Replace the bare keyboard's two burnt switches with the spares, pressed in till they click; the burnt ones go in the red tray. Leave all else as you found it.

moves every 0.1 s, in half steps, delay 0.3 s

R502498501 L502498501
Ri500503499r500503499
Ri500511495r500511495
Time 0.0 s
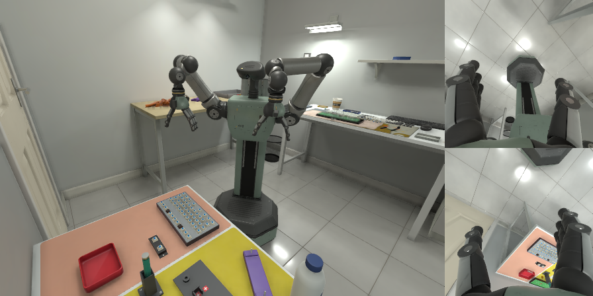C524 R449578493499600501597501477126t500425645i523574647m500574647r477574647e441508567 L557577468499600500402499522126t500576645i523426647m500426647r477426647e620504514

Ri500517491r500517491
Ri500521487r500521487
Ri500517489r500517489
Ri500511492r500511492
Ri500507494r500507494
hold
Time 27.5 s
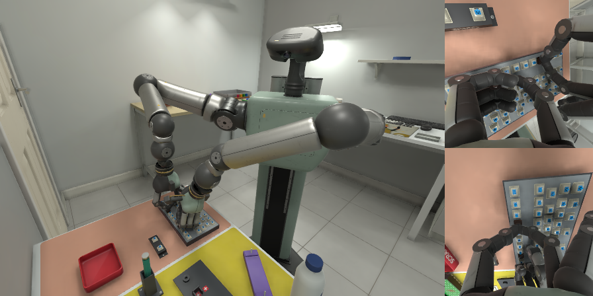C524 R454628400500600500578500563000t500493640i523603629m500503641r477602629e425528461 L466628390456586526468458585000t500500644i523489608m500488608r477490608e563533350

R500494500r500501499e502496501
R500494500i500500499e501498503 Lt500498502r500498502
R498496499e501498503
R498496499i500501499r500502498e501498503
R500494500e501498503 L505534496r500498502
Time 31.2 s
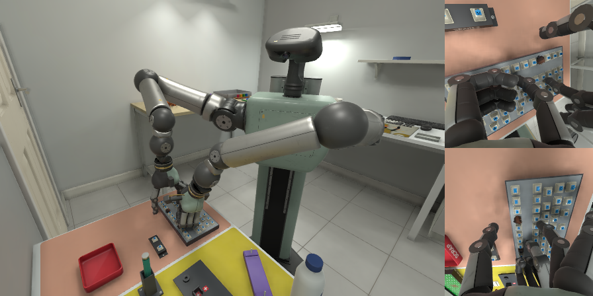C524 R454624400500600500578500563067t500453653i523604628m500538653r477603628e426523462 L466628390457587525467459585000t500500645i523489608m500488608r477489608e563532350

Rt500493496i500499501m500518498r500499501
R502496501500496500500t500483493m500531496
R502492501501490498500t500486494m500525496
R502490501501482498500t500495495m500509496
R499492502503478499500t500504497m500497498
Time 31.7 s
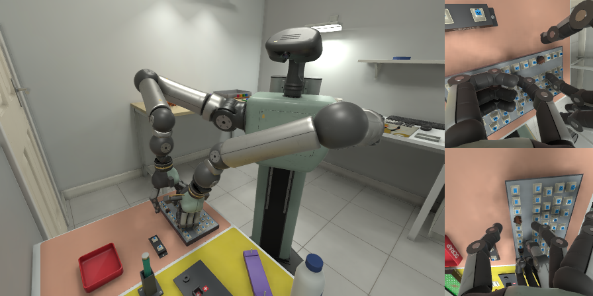C524 R454624400500600500577500563060t500458651i523603628m500535651r477603629e426523462 L466628390457587525467459585000t500500645i523489608m500488608r477489608e563532350

R499504502504472498500t500509495m500491499
R500514500505468496500t500511491m500490495
R502518501505470496500t500508491m500489490
R502516501504476498500t500506492m500489487
R502510501501484498500t500507490m500490488
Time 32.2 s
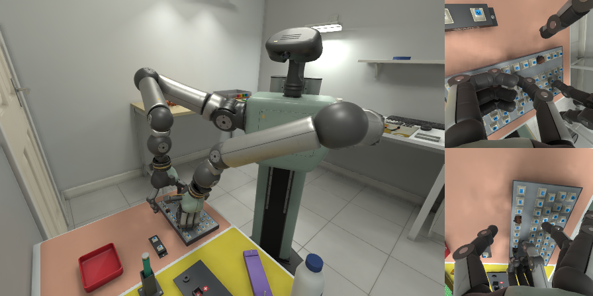C524 R454623400502600503563496578074t500455644i523603629m500546647r477602629e427522461 L466628390457587525467459585000t500500645i523489608m500488608r477489608e563532350

R502506501500490500500t500509492m500490493
R502504501500494500500m500490497
R502502501t500505498m500494499
Rt500504500m500494500
Rt500504501m500495500
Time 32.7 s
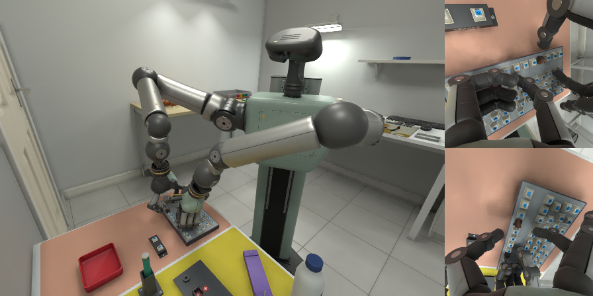C524 R453627400503600506548493587043t500468630i523603629m500529631r477602629e427521457 L466628390457587525467459585000t500500645i523489608m500488608r477489608e563532350

Rt500504501
Rt500506501
R503500502t500504500m500497499
R503508502t500501500m500499500
R502516504500502500500t500502500
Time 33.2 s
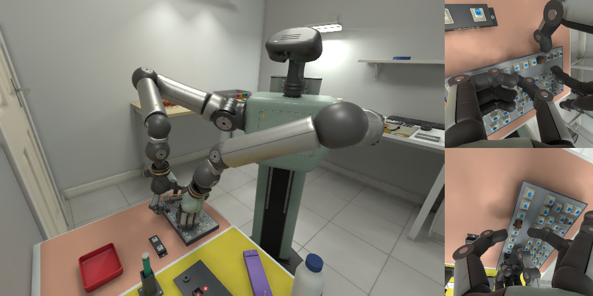C524 R453627400504600506548493587029t500474629i523603629m500521631r477602629e427521457 L466628390457587525467459585000t500500645i523489608m500488608r477489608e563532350

R501516503t500502499i500498501m500496498r500499501
R502512501t500502500i500500501m500501500r500500499
R502506501
hold
hold
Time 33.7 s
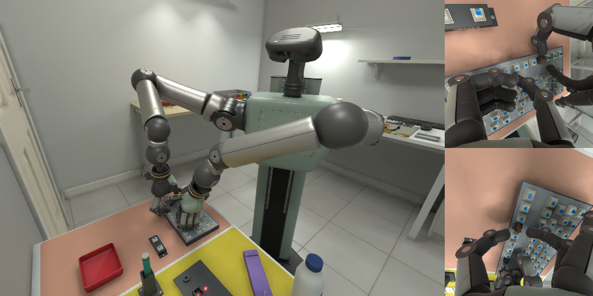C524 R453631401504600506549493587023t500477629i523601630m500518630r477602630e426523456 L466628390457587525467459585000t500500645i523489608m500488608r477489608e563532350

R503498502r500502498
Rt500501500m500498500r500504496
Rt500505500m500495500
hold
Rm500495500
Rt500503500m500495500
Rt500503500m500495500
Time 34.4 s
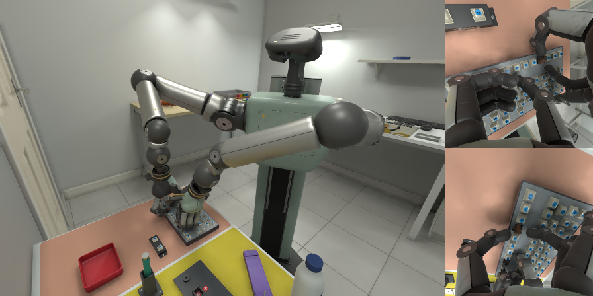C524 R454631401504600506549493587021t500479629i523602629m500518631r477598633e426523455 L466628390457587525467459585000t500500645i523489608m500488608r477489608e563532350

Rt500503500m500495500
Rt500504500m500495500
Rt500504500m500495500
Rt500500499m500498499r500504496
R502500501t500502497i500497503m500495496r500503498
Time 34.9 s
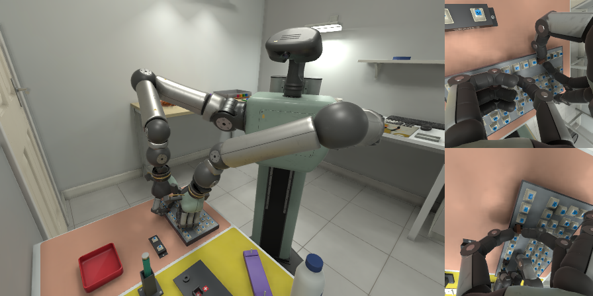C524 R454631401504600506549493587009t500484629i523602629m500511631r477598633e426523455 L466628390457587525467459585000t500500645i523489608m500488608r477489608e563532350

Ri500495504r500501500
Rt500503498i500494505m500494497r500499501
Rt500504499i500494505m500493497r500496503
Ri500494505r500495504
Rt500505498i500493505m500492496r500495504
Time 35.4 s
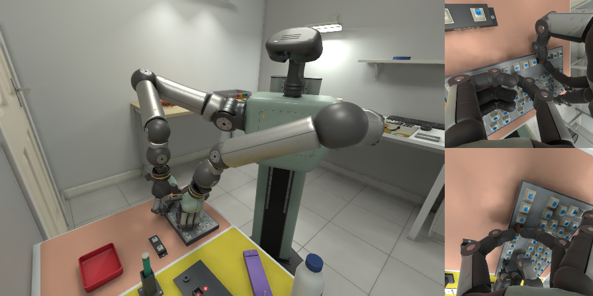C524 R454631401504600506549493587006t500485628i523600631m500509630r477599632e426523455 L466628390457587525467459585000t500500645i523489608m500488608r477489608e563532350

Ri500493505m500491495r500494504
hold
hold
R502496501i500493504r500493504
R503490499
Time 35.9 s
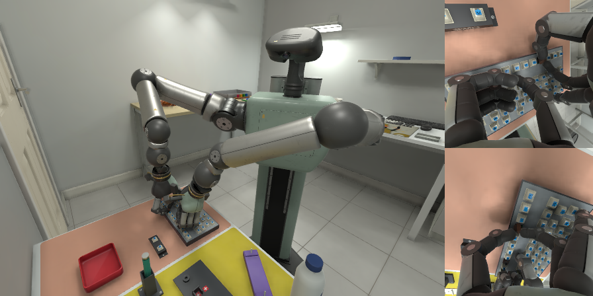C524 R454631401504600506549493587006t500486629i523594636m500509631r477593637e426523455 L466628390457587525467459585000t500500645i523489608m500488608r477489608e563532350

R503484499i500493504r500493504
R502480501i500493504r500493504
R503478502i500493504r500493504
R503480502i500493504
R502484501
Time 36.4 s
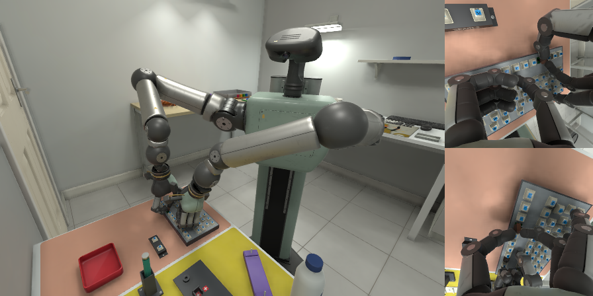C524 R454630401504600506549493587006t500486629i523588640m500509631r477587641e426522456 L466628390457587525467459585000t500500645i523489608m500488608r477489608e563532350

R502490501
hold
hold
hold
R499488497500498500500 L506486497
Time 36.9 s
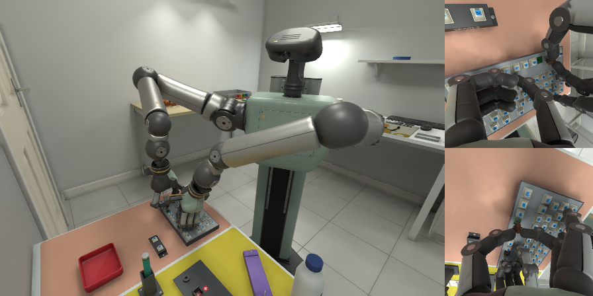C524 R454625401504600506549493587006t500486629i523579645m500509631r477580645e427521458 L466628390457587525467459585000t500500645i523489608m500488608r477489608e563532350

R496476491499496502500 L512474488
R487468474499492502500 L524472475
R474468457497490501500 L537476461
R463474441497488501500 L546488446
R453480426497486501500 L551498442
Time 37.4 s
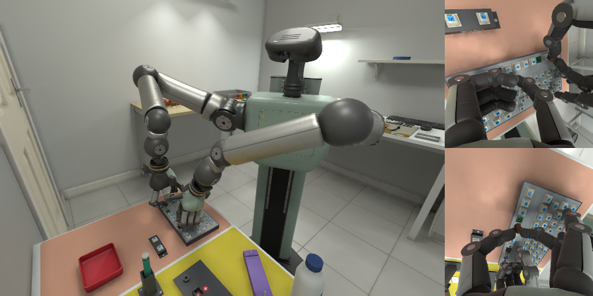C524 R452622399503600506547494588006t500486629i523579645m500509631r477580645e428519458 L467625388457587525467459585000t500500645i523489608m500488608r477489608e564530350

R448486419497484501500 L545506450
R447492420496484502500 L535512460501502498500
R447498420496484502500 L524514475
R447502420496484502500 L513512487500500500500
R450508420496484502500 L506508497
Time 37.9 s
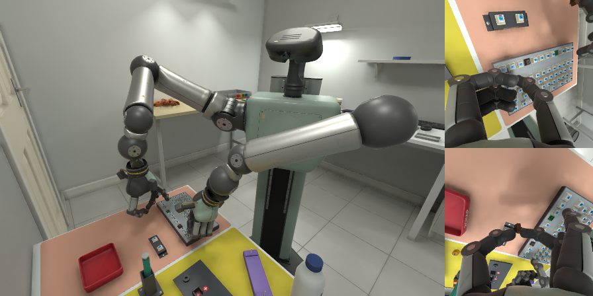C524 R440617380502600504535495593006t500486629i523579645m500509631r477580645e431512446 L479624374457587525467459585000t500500645i523489608m500488608r477489608e577527342

R448514419496484502500e513520422
R451524425496486502500e512530424
R456534433496486502500
R471542455497488501500i500499500m500490494r500499500
R485548478497490501500
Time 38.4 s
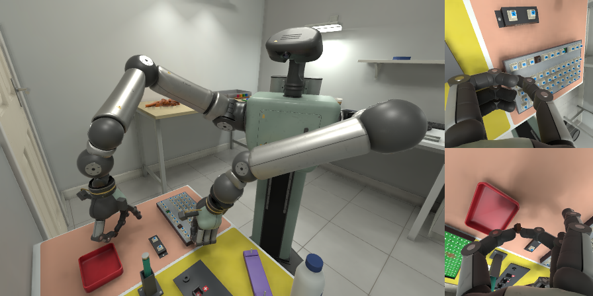C524 R425620358501600502521498598006t500486629i523579645m500509631r477580645e436512425 L481626371457587526467459585000t500500645i523489608m500488608r477489608e579529340

R494542494496492502500
R500528500
R503512502497498501500
hold
R502498501500500500500
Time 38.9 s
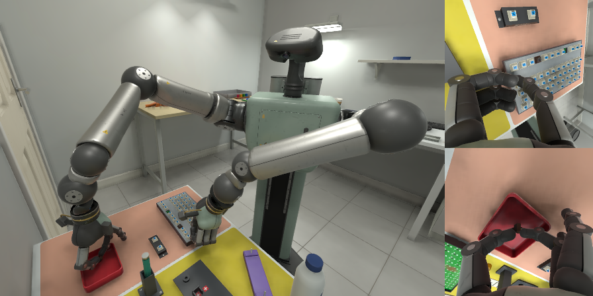C524 R419632349500600501511499599006t500486629i523578645m500509631r477579645e438519412 L481626371457587526467459585000t500500645i523489608m500488608r477489608e579529340

hold
hold
Rt500503499m500493496r500499500
Rt500501500m500497499
Rt500499500m500501500r500501500
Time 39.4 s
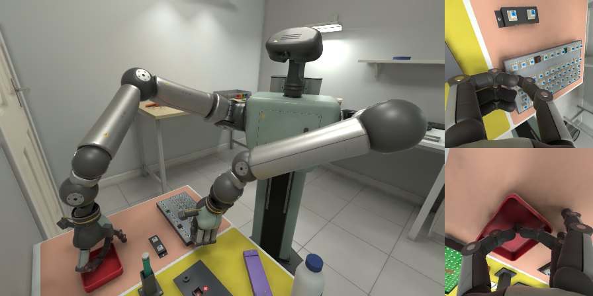C524 R419633349500600500511500599006t500486629i523578645m500509631r477579645e438520412 L481626371457587526467459585000t500500645i523489608m500488608r477489608e579529340

Rr500501500
Rt500499500m500502500
Rt500498500m500502500
Rt500495500i500512494m500506500r500511494
Rt500492500i500516491m500509500r500514492
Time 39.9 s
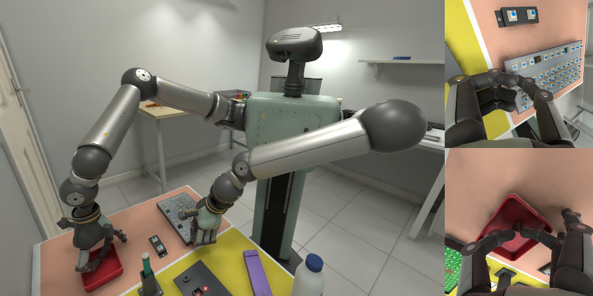C524 R419633349500600500511500599007t500485629i523578645m500510631r477579645e437520412 L481626371457587526467459585000t500500645i523489608m500488608r477489608e579529340

Ri500519488m500509500r500517489
Rt500497500r500513491
Rt500499500i500509493r500510492
Ri500505496r500506495
Ri500503497
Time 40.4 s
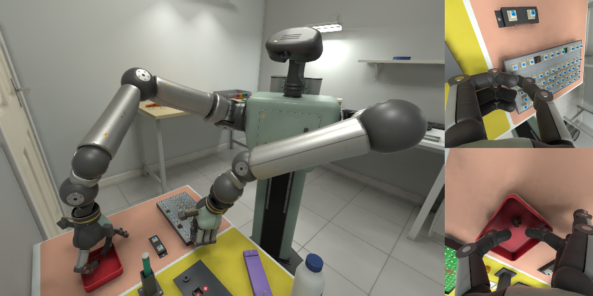C524 R419633349500600500511500599023t500478629i523595635m500519631r477594636e437520412 L481626371457587526467459585000t500500645i523489608m500488608r477489608e579529340

Ri500502498r500502498
hold
Ri500504497
hold
R503494502i500502498
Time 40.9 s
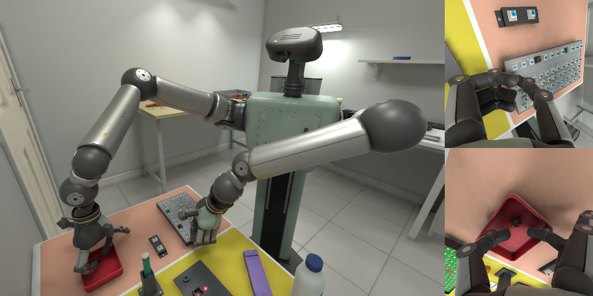C524 R419633349500600500511500599025t500478629i523600632m500521631r477602630e437520412 L481626371457587526467459585000t500500645i523489608m500488608r477489608e579529340

R503482502500504500500
R504468505500510500500
R516450512503518499500
R533440522504524498500
R559450537504528498500
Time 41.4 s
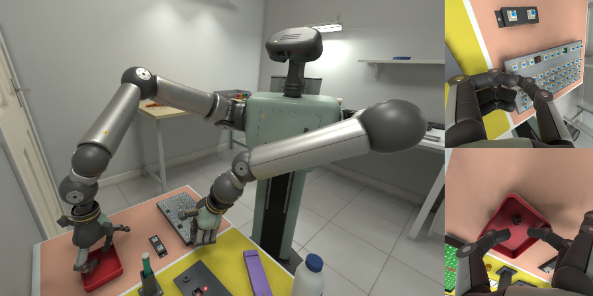C524 R419631349500600500513500599025t500478629i523603629m500521631r477602629e438520413 L481626371457587526467459585000t500500645i523489608m500488608r477489608e579529340

R574466548504530498500
R551482535504520498500
R520494514
hold
R503500499500500500500
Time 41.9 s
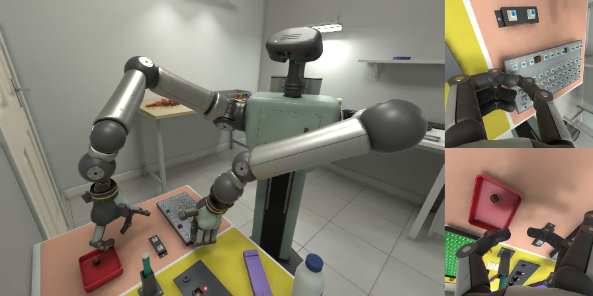C524 R432619357502600502535497593025t500478629i523603629m500521631r477602629e437512422 L481626371457587526467459585000t500500645i523489608m500488608r477489608e579529340

hold
L503496502
R508496507500502500500t500502500m500498500
R540496526503514499500t500505500m500495500
R576496549504528498500m500495500
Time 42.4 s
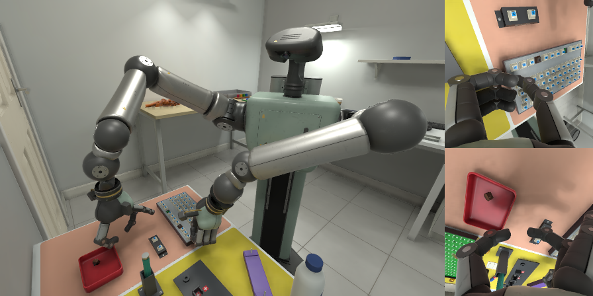C524 R433619358502600503537496593025t500478629i523603629m500521631r477602629e437512423 L481626371457587526467459585000t500500645i523489608m500488608r477489608e579529340

R591498563504534498500t500504500m500496500e482510538
R594504562504534498500t500500499m500497498
R592514561505534496500t500504497i500496504m500491495r500497503
R588522559506534497500t500501500i500499500m500499500r500501500
R576528549506530497500t500501499i500499500m500497499r500500501
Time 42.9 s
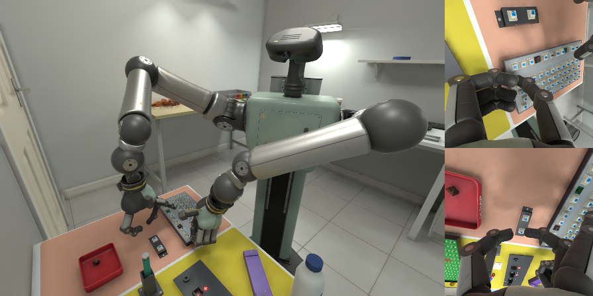C524 R448619368504600504555494584016t500482629i523603629m500516631r477602629e434512430 L481626371457587526467459585000t500500645i523489608m500488608r477489608e579529340

R558532539504526498500t500500501i500502498m500504502r500501499
R537530524502518497500
R518526513501512498500r500501499
R507516504m500501501r500503497
hold
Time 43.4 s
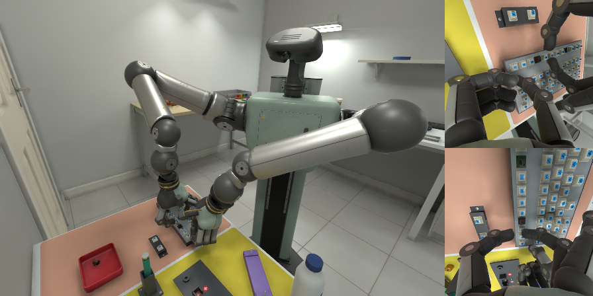C524 R468627381508599507575490565011t500484628i523602629m500513629r477601631e431516433 L481626371457587526467459585000t500500645i523489608m500488608r477489608e579529340

R502500501
R502498501
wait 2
R501504503t500504500m500497500r500502498 L501502503
R498508503t500505500m500495500 L498506503
R499508502t500505500m500495500 L499510502
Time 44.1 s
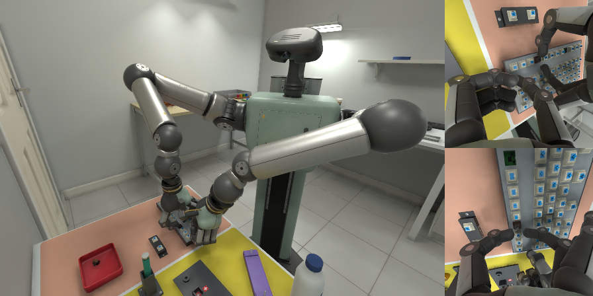C524 R469630382509599507577489562013t500484629i523603629m500515630r477600631e431518431 L481626371457587526467459585000t500500645i523489608m500488608r477489608e579529340

R502504501t500504500m500495500r500503497 L502510501
R503502502t500503500m500495500 L503508502
Rt500503500m500495500 L503506502
R502500501t500504500m500496500
R502502501t500499500m500499500 L503508502
